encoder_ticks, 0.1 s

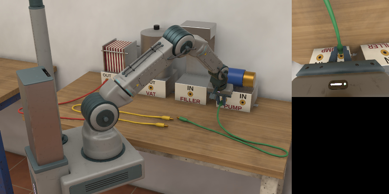R joints 2 52 19 82 -3 25 -29, 727 163 61, 34 28 -90, -62 78 1, 17. Torso joints 529. Base. Camera -342 -1185 898, 40 81 -43, 89 -46 -3
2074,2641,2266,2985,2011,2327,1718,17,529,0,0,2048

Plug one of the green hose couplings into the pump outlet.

2061,2657,2260,2953,2010,2341,1724,0,529,0,0,2048
